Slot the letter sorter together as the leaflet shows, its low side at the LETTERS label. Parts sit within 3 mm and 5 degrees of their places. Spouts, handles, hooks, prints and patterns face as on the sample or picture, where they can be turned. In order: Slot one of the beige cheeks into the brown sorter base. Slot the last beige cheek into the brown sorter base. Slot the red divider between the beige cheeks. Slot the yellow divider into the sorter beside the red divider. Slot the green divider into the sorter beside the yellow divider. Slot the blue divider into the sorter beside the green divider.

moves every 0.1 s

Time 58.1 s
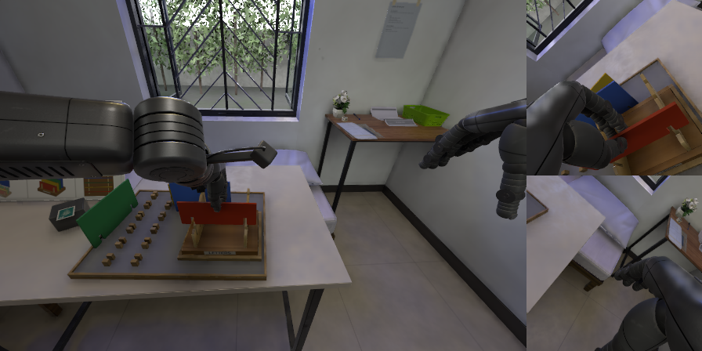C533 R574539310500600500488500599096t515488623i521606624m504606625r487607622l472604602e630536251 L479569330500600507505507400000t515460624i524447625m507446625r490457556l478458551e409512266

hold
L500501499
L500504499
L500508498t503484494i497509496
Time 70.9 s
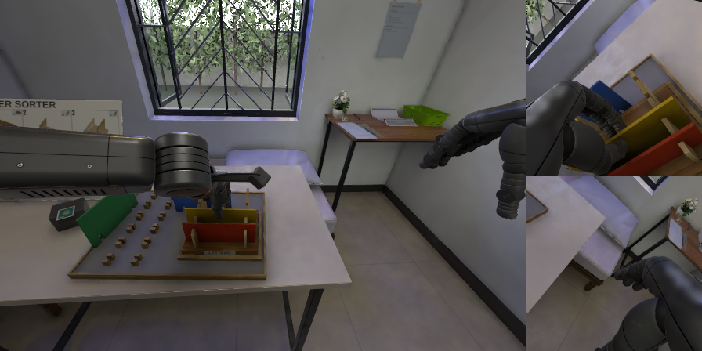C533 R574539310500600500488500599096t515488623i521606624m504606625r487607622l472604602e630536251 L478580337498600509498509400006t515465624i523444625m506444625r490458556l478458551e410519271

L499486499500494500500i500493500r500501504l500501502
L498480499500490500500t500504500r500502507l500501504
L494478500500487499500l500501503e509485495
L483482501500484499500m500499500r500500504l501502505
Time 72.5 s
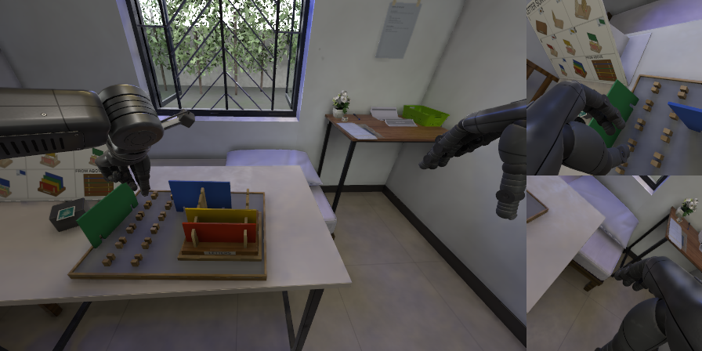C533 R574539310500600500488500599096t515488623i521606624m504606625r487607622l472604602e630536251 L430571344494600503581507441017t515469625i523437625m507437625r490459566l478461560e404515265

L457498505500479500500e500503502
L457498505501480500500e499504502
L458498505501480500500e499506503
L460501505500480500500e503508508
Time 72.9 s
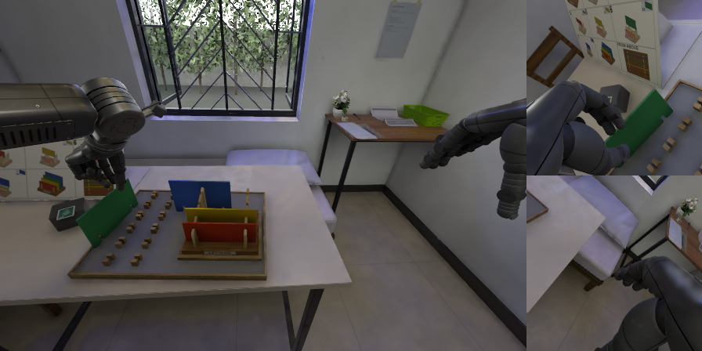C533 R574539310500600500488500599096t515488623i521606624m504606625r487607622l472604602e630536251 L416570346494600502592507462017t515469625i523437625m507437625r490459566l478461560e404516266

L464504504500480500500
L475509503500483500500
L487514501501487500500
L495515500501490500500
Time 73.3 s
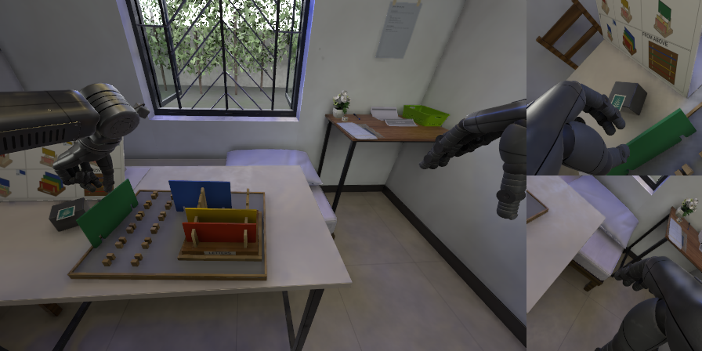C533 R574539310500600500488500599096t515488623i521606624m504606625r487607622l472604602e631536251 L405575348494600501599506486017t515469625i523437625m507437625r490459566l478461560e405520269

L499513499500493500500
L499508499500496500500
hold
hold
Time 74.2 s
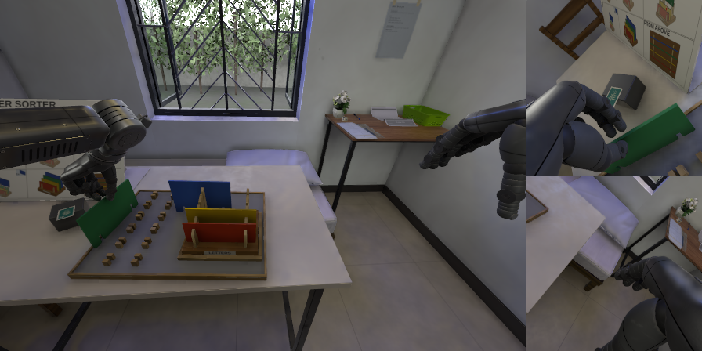C533 R574539310500600500488500599096t515488623i521606624m504606625r487607622l472604602e631536251 L405581348494600501599506491008t515464625i523441625m507441625r490459566l478461560e405524271

L499506499t500495500i500505500m500505500
Lt500494500i500505500m500505500
Lt500498499m499500500
Lt501492497i499503499m499502499r500500499
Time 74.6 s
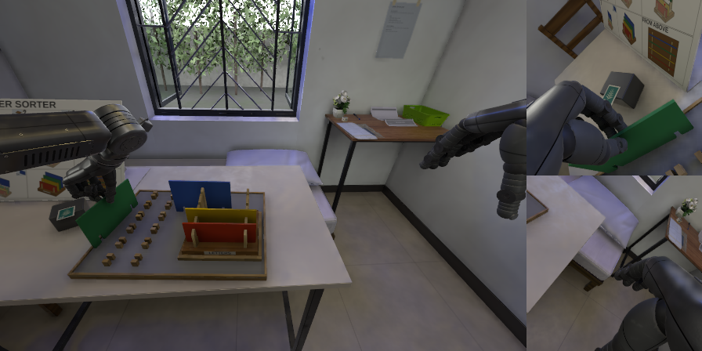C533 R574539310500600500488500599096t515488623i521606624m504606625r487607622l472604602e630537251 L405582348494600501599506491001t515461625i524445626m507444626r490459566l478461560e405525271

Lt502485494i499505497m499505497r500500497l501499498
Lt502481493i498507497m500508496
Li498508497r500500497l501499497
Lt502484494i498508497r500500497
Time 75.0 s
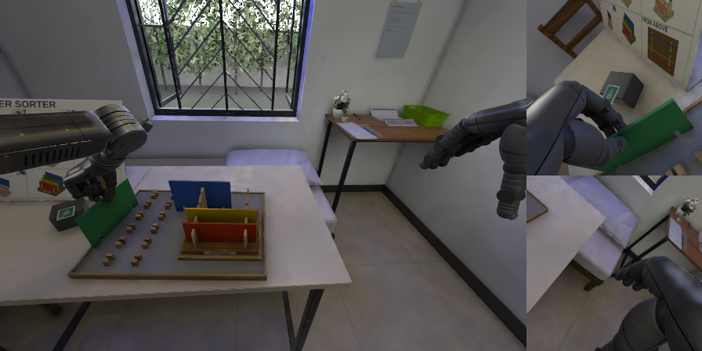C533 R574539310500600500488500599096t515488623i521606624m504606625r487607622l472604602e631536251 L405583348494600501599506491000t515459624i523445626m506444625r490459563l479460557e405525271

Ll501500498
L499495499r500500497l500500498
L499488499
L500480499r500499497l500500498e504492498
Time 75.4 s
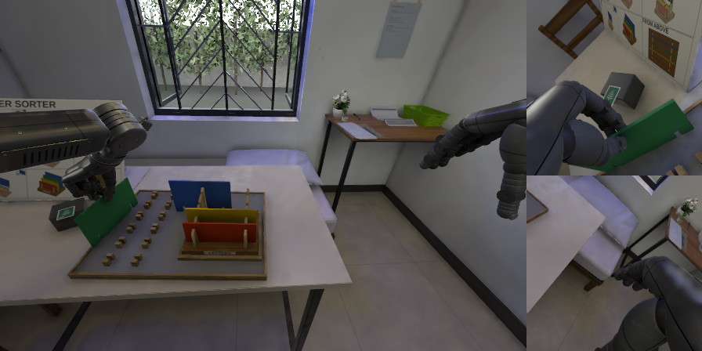C533 R574539310500600500488500599096t515488623i521606624m504606625r487607622l472604602e631536251 L405582348494600501599506491000t515459624i523445625m507444625r490459561l479460555e405524271

L500475498e505490498
L500478498r500499497l500499498e506490498
hold
L499496499
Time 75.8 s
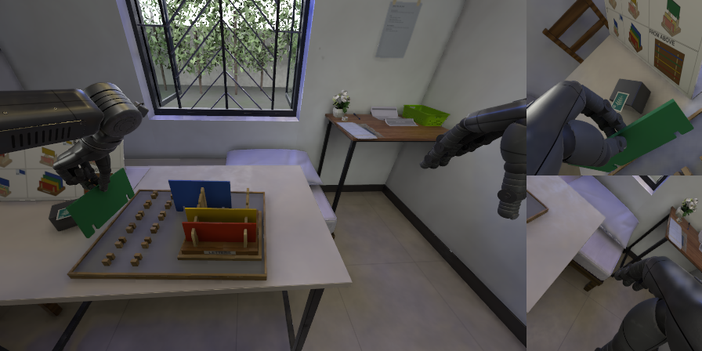C533 R574539310500600500488500599096t515488623i521606624m504606625r487607622l472604602e630536251 L405573348494600501599506491000t515459624i523445625m507444625r490458557l478459552e407520270

Lr500499499l500499499
hold
L499498499
L500491499500503500500
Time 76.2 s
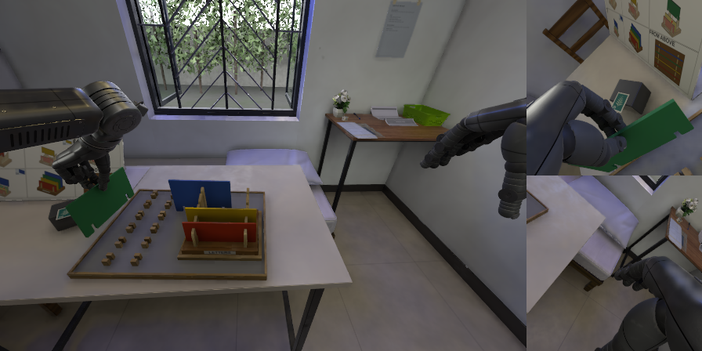C533 R574539310500600500488500599096t515488623i521606624m504606625r487607622l472604602e630536251 L405573347494600501599506491000t515459624i523445625m507444625r490458557l478458552e407520270

L500481499500507500500
L500468499500512500500
L500460498500515500500
L504457498501518500500
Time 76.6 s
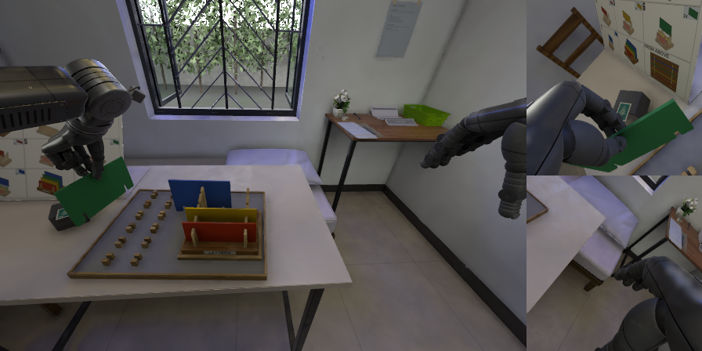C533 R574539310500600500488500599096t515488623i521606624m504606625r487607622l472604602e631536251 L405565348494600501598506480000t515459624i523445625m507444625r490458557l478458551e405516266

L511459498501520500500e496483484
L522468498500522500500e499484486
L532477497500521500500
L542489496500521500500
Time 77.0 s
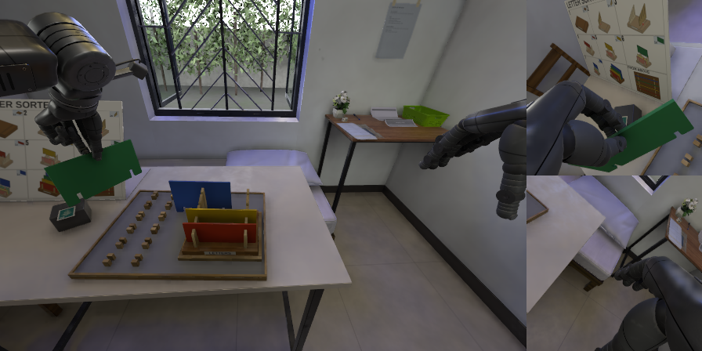C533 R574539310500600500488500599096t515488623i521606624m504606625r487607622l472604602e631537251 L413551348494600503587507452000t515459624i523445625m507444625r490458557l478458551e404511262

L549494496501521500500
L552498496500521500500e507495500
L552498496500521500500e509495502
L552498495500521500500e510495503
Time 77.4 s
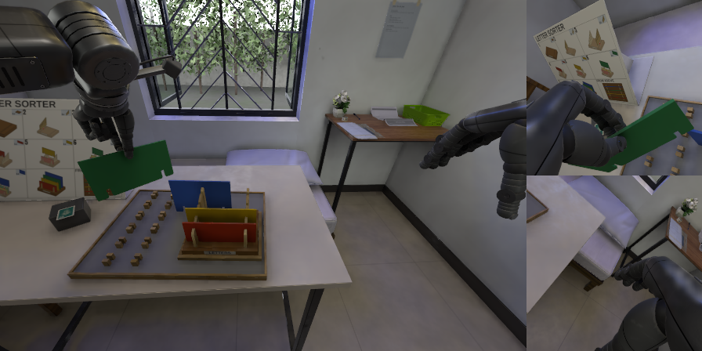C533 R574539310500600500488500599096t515488623i521606624m504606625r487607622l472604602e630536251 L430549346495600505573507432000t515459624i523445625m507444625r490458557l478458551e406508261

L553498495501521500500e510497505
L552499495501521500500e512498507
L553499496500521499500e513499508
L552498496500521499500e514499508
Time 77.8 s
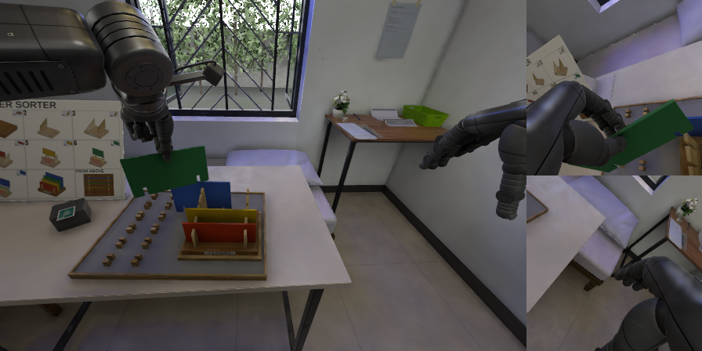C533 R574539310500600500488500599096t515488623i521606624m504606625r487607622l472604602e630537251 L453549345496600507548508412000t515459624i523445625m507444625r490458557l478458551e411507263

L551498496500521499500e515500509
L548501496501521500500e514503510
L543504496501520500500e512504510
L532509497500517500500
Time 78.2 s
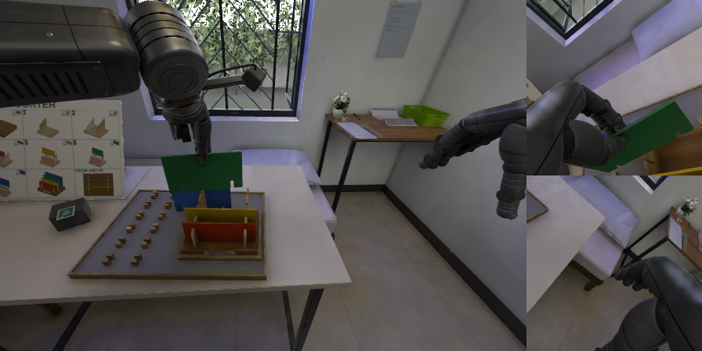C533 R574539310500600500488500599096t515488623i521606624m504606625r487607622l472604602e630536251 L470549344498600508525508403000t515459624i523445625m507444625r490458557l478458551e416507266

L521511498500514499500
L510514498500511499500
L504513498501508499500
L500508498
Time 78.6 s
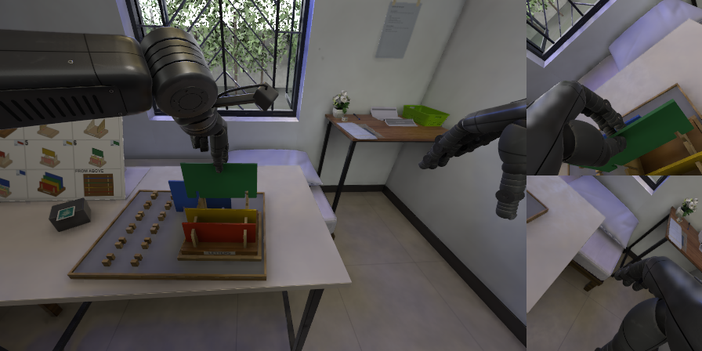C533 R574539310500600500488500599096t515488623i521606624m504606625r487607622l472604602e630536251 L479555344500600508506508401000t515459624i523445625m507444625r490458557l478458551e415511268

L500503498500502500500
L499499499t501485495m499508496r500499499l500500499
hold
hold
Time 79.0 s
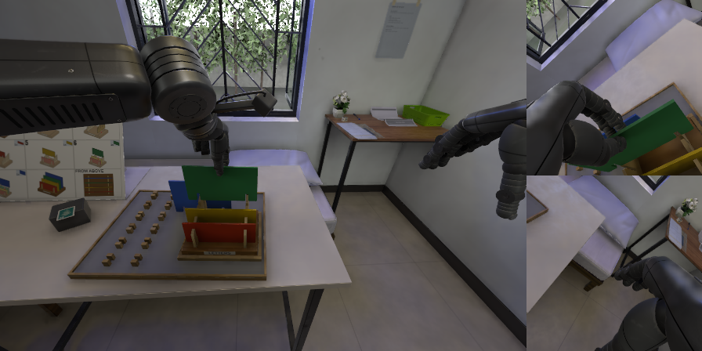C533 R574539310500600500488500599096t515488623i521606624m504606625r487607622l472604602e630536251 L479556344500600508504508400000t515459624i523445625m506445625r490457556l478458551e414511269

L499502499
L499505499
L499508499
L499509499
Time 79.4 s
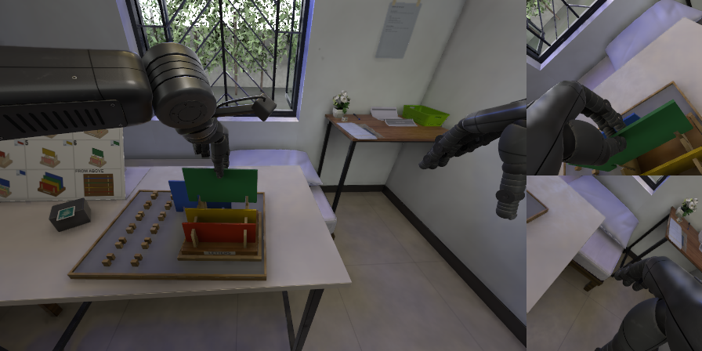C533 R574539310500600500488500599096t515488623i521606624m504606625r487607622l472604602e630536251 L479558344500600508504508400000t515459625i523445625m506444625r490457556l478458551e414512269

L499511499
L499512499
L499508499
hold
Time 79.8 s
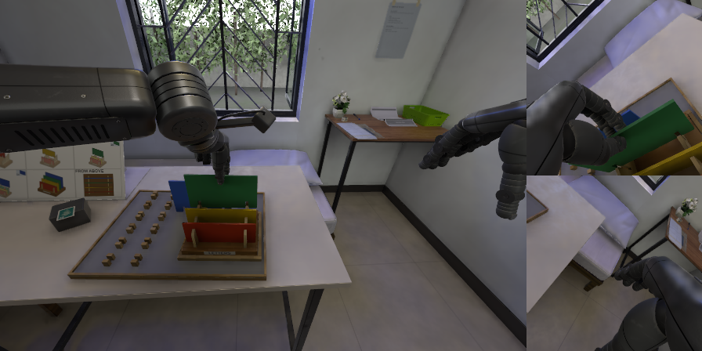C533 R574539310500600500488500599096t515488623i521606624m504606625r487607622l472604602e630536251 L479562344500600508504508400000t515459625i523445625m506444625r490457556l478458551e413514270

hold
hold
hold
L499504499e501499500
L499509499
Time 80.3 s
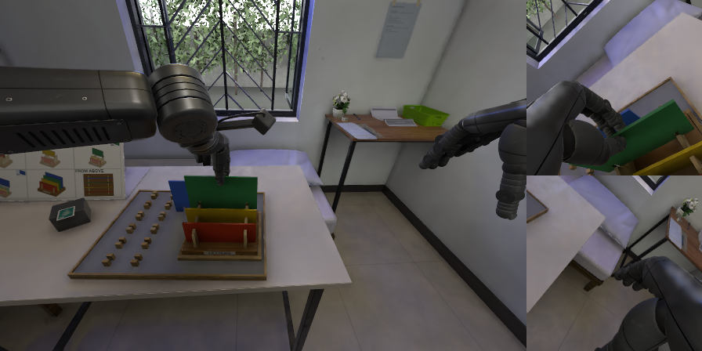C533 R574539310500600500488500599096t515488623i521606624m504606625r487607622l472604602e630536251 L479563344500600508504508400000t515459625i523445625m506444625r490457556l478458551e413514270

L499513498
L499513499
L499514499
L499514499
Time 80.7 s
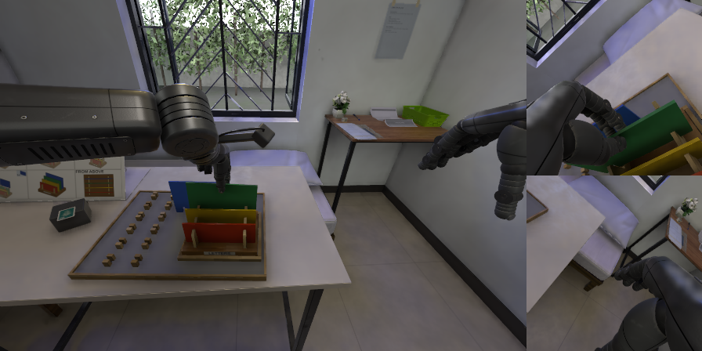C533 R574540310500600500488500599096t515488623i521606624m504606625r487607622l472604602e630537251 L479569344500600508504508400000t515459625i523445625m506445625r490457556l478458551e413516271

L499513499
L499513499
L499513499500499500500
L499513499
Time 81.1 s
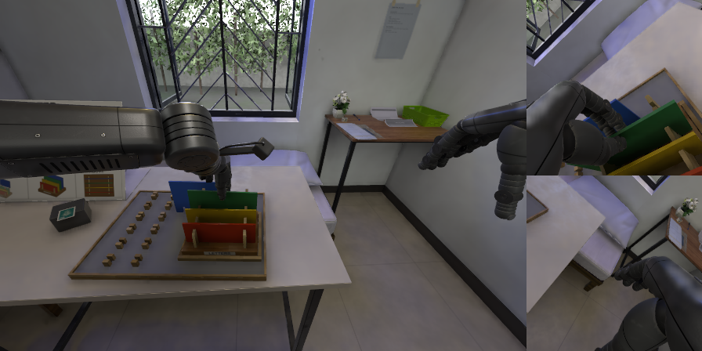C533 R574540310500600500488500599096t515488623i521606624m504606625r487607622l472604602e630537251 L479574344500600508504508400000t515459625i523445625m506445625r490457556l478458551e413518272

L499512499
L499509498e500502501
L500505499e502500501
hold
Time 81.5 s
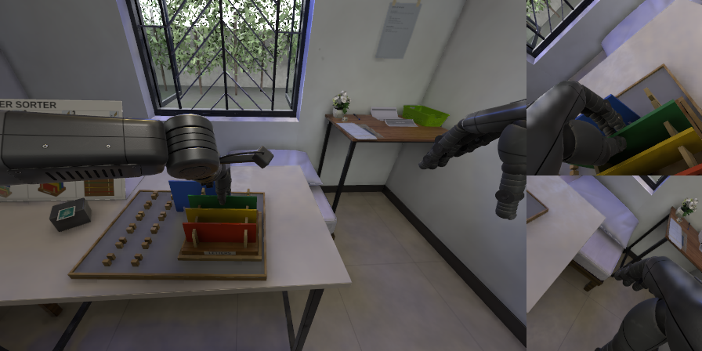C533 R574539310500600500488500599096t515488623i521606624m504606625r487607622l472604602e630537251 L479577344500600509505509400000t514459625i523445625m506445625r490457556l478458551e413518273

hold
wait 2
Lt501492497i499504498m500504498
L499500499t500499500i500500501m500501500
L499499499t500501500i500499500m500499500
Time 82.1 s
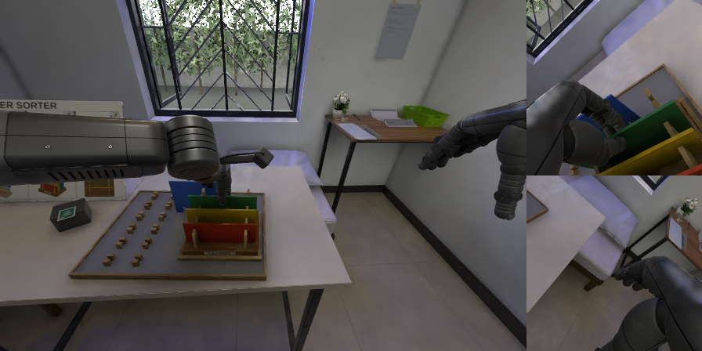C533 R574540310500600500488500599096t515488623i521606624m504606625r487607622l472604602e630537251 L479577344500600508505508400000t514460625i523445625m506444625r490457556l478458551e413518273

L499498499t500502500i500498500m500498500
Li500498499m500498499
L499495498t500502500i500497500m500497500
L499488499t501509499i500493500m500492500r500502504l501501503
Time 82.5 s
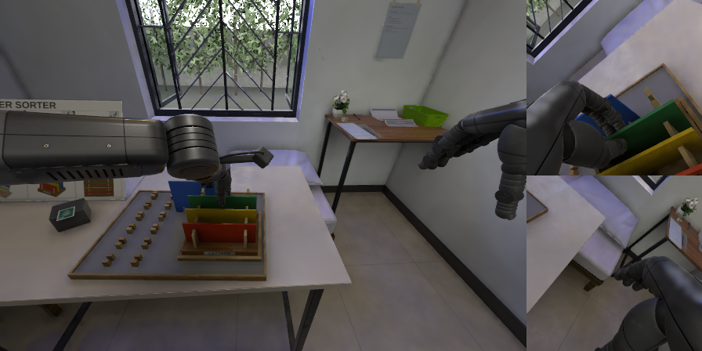C533 R574539310500600500488500599096t515488623i521606624m504606625r487607622l472604602e630537251 L479577344499600508505508400004t514462625i523443625m506442625r490457556l478458551e413518273

L497481500t501508500i500495500m500494501
L490478508i500496500m500497500r500502507l501502506
L480480516r500500504l500501503
L469488527499501500500r500500504e492506499
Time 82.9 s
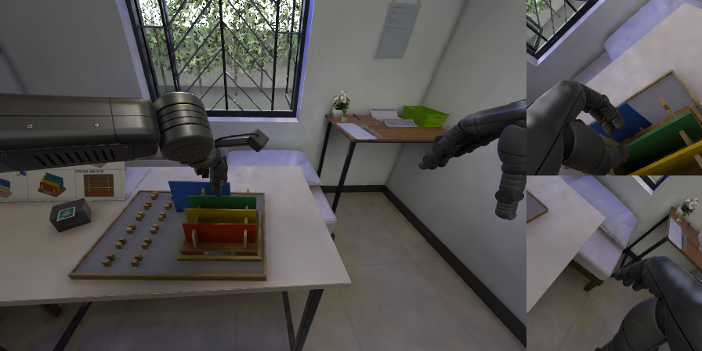C533 R574539310500600500488500599096t515488623i521606624m504606625r487607622l472604602e630537251 L475570347499600508505508400018t515470625i523437625m506436625r490459562l478460556e412517272

L463497533l500500502e491512502
L464504533499501500500r500500502e494514505
L470505527499501500500r500500502
L480509517l500500502
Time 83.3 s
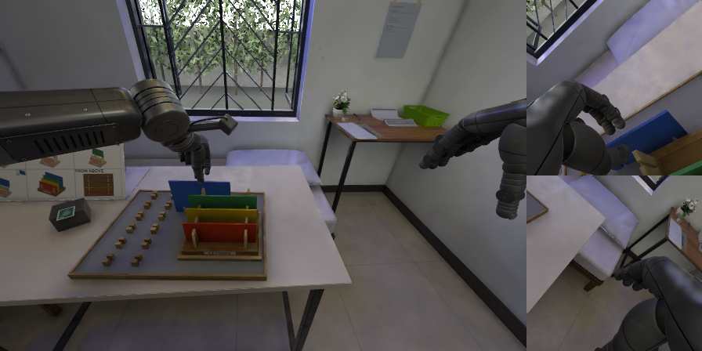C533 R574539310500600500488500599096t515488623i521606624m504606625r487607622l472604602e630536251 L463570359500600506503506400018t515470625i523437625m506436625r490459565l478460558e409522272

L489511508r500501501
L495509502r500501501l501500501
hold
L499500499
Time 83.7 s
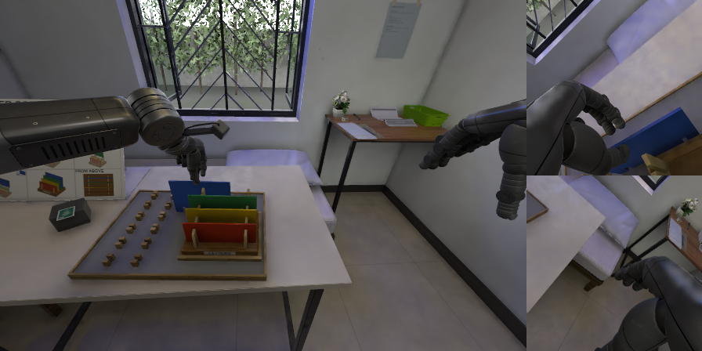C533 R574539310500600500488500599096t515488623i521606624m504606625r487607622l472604602e630537251 L460573361500600506503506400018t515470625i523437625m506436625r490460566l479461559e408524273

hold
hold
hold
L499505499t500496499i500503500m500502500
L500510499500501499500t500494499i500505500m500504500
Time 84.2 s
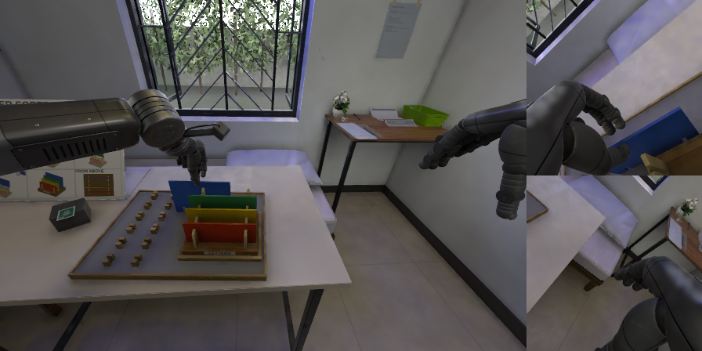C533 R574539310500600500488500599096t515488623i521606624m504606625r487607622l472604602e630537251 L460574361500600506503506400017t515469625i523437625m506437625r490460566l479460559e408524273

L499513499t500494500m500504500
L499510499i500505500m500504500
Lt500497500i500505500m500505500
Lt500495500i500505500
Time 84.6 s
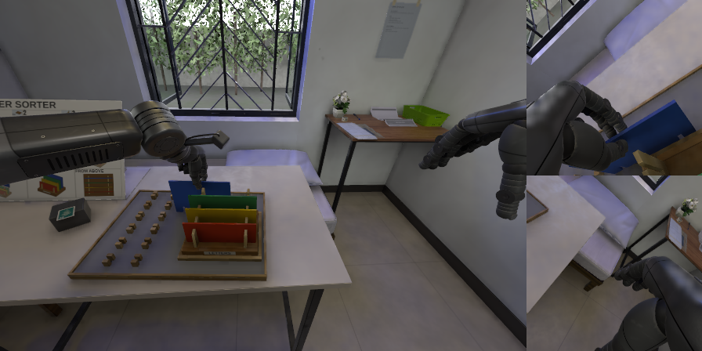C533 R574539310500600500488500599096t515488623i521606624m504606625r487607622l472604602e630536251 L460578361500600506502506400004t515463624i523444626m506443625r490460566l479460559e407527274

L499499499t500495500i500506500m500505500
Lt500497500i500504500m500505500
Li500502499m500501500
Lt501491497i499504498m499502498r500500499
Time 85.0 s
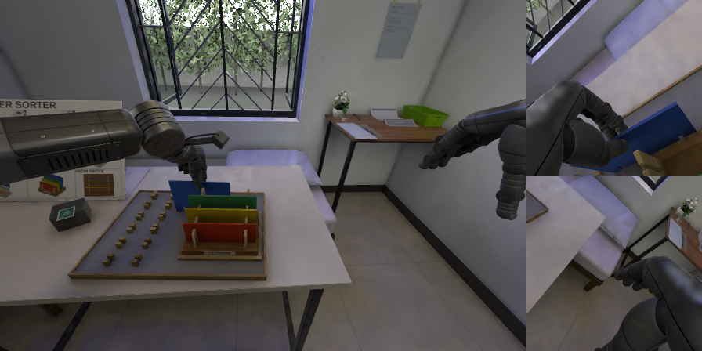C533 R574539310500600500488500599096t515488623i521606624m504606625r487607622l472604602e630537251 L460578361500600506502506400001t515462625i524446626m507446626r490460566l479460559e407527274

Lt502484494i498506497m499504497r500500497l500500497
Lt502481492i498509496m499507496
Lt502483493r500500497
L500496499r500500497l501499498
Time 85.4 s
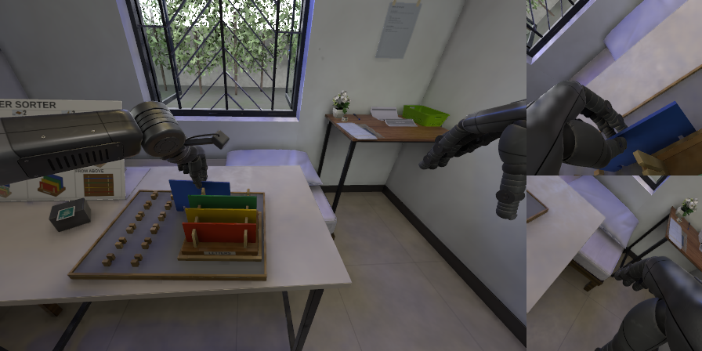C533 R574539310500600500488500599096t515488623i521606624m504606625r487607622l472604602e630537251 L460578361500600506502506400000t515460624i524447625m506445625r490460563l479460556e407527274

L500491499r500500497l501499498
L500484499r500500497l500499498
L499477498e504489497
L499474498r500500497l500500498
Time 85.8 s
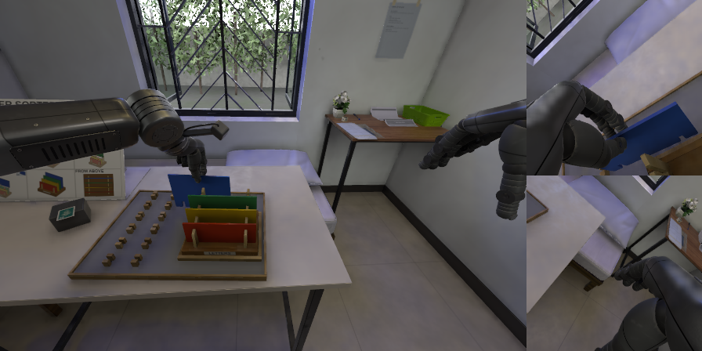C533 R574539310500600500488500599096t515488623i521606624m504606625r487607622l472604602e630537251 L460572361500600506502506400000t515460624i524447625m506445625r491460560l479459554e408525273

L499474499
L499482499
L499489499r499499499l500499498
L499496499
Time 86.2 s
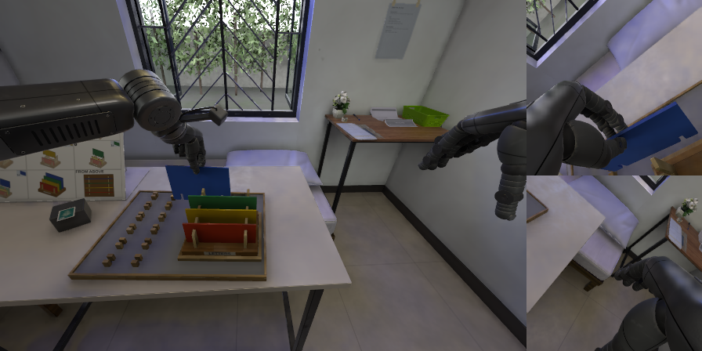C533 R574540310500600500488500599096t515488623i521606624m504606625r487607622l472604602e630537251 L460567361500600506502506400000t515460624i524447625m506445625r490460557l479459552e409522273

hold
Lr500499499
L500498499
L500491499
L499481499r500498499
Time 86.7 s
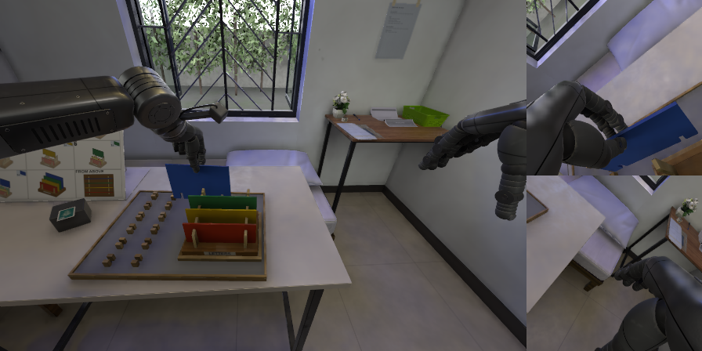C533 R574540310500600500488500599096t515488623i521606624m504606625r487607622l472604602e630537251 L460565362500600506502506400000t515460624i524447625m506445625r490459556l478458551e409522273

L499469498
L501462497
L510459493500499501500e516482497
L522461487500498501500e520479496
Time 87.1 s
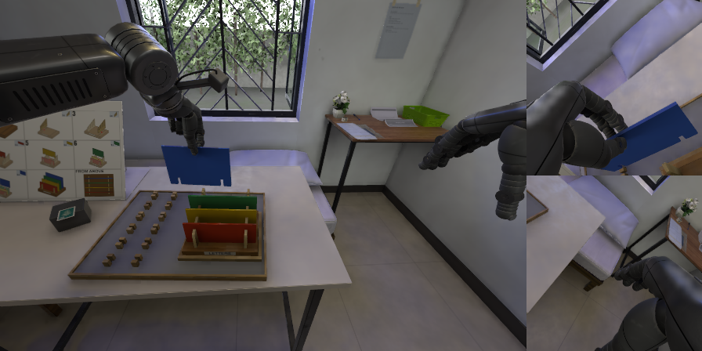C533 R574539310500600500488500599096t515488623i521606624m504606625r487607622l472604602e631536251 L462551360500600506503506400000t515460624i524447625m506445625r490457556l478458551e412517271

L534469480501497501500e522479496
L539478477501497500500e522482497
L535494479500497500500
L526505484500497500500
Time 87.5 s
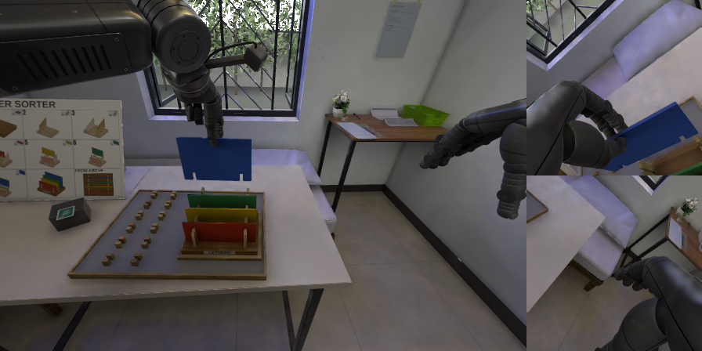C533 R574539310500600500488500599096t515488623i521606624m504606625r487607622l472604602e630536251 L475544353499600507506507400000t515460624i524447625m506445625r490457556l478458551e420509270

L513513491
L504514496
L499510498
hold
